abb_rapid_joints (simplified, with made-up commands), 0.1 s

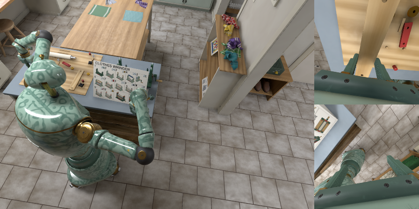R joints 125 76 -92 128 160 -134 104, 341 -332 273, 0 -1 -100, 0 -100 1, 110. L joints 122 36 105 94 -100 -72 -72, 151 662 99, -12 -8 -99, 42 -91 3, 45. Torso joints 329. Base. Camera -39 -686 1219, 46 29 -84, 64 -76 9
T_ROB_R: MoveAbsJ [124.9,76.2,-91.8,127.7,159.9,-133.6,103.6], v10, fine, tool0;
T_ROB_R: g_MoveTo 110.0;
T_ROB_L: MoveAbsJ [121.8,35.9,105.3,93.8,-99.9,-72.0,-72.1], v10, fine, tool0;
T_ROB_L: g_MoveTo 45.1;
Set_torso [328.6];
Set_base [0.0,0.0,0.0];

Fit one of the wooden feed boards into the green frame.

T_ROB_R: MoveAbsJ [124.8,76.3,-91.8,127.7,159.8,-133.5,103.5], v10, fine, tool0;
T_ROB_L: MoveAbsJ [124.0,27.2,104.6,97.0,-101.1,-73.0,-77.3], v400, fine, tool0;
T_ROB_L: g_MoveTo 35.3;
Set_base [-0.1,0.2,0.0];
